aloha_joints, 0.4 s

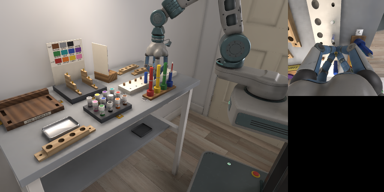R joints 10 -22 12 119 0 49 -109, 545 43 57, 0 0 -100, -52 85 0, 6, tips 0 -13 156, 13 0 156, 0 12 157, -12 0 157. Torso joints 499. Base. Camera 173 850 408, 41 -77 -48, -87 -49 4
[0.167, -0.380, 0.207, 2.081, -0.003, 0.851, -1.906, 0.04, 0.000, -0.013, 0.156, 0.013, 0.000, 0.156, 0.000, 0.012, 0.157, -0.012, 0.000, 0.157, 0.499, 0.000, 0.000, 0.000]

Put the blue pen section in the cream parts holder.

[0.167, -0.380, 0.209, 2.081, -0.003, 0.850, -1.906, 0.08, 0.000, -0.016, 0.156, 0.016, 0.000, 0.156, 0.000, 0.016, 0.157, -0.015, 0.000, 0.157, 0.499, 0.000, 0.000, 0.000]
